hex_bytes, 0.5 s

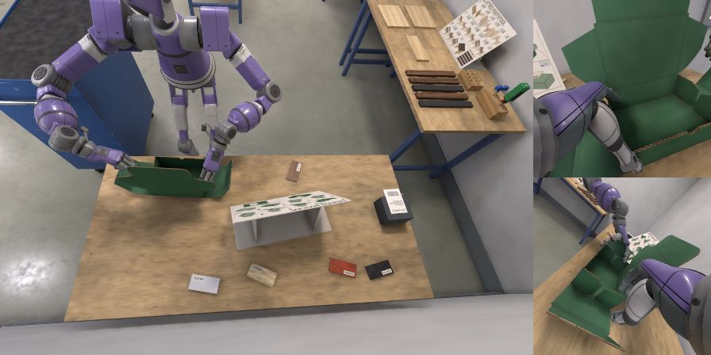R -496 904 468, 21 97 -15, 97 -22 -6, 43, tips 15 18 124, 21 76 125, 4 76 125, -12 76 122. L -210 967 502, -47 88 -5, 2 7 100, 96, tips 15 19 119, 21 -110 122, 7 -115 121, -14 -110 121. Base. Camera 1039, 7 89 45, 100 -8 0

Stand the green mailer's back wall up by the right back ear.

86F2ED73062870C8528D3800800800800800800800800800800800800800800800800800800000800800800800800800800800800800800800800800800
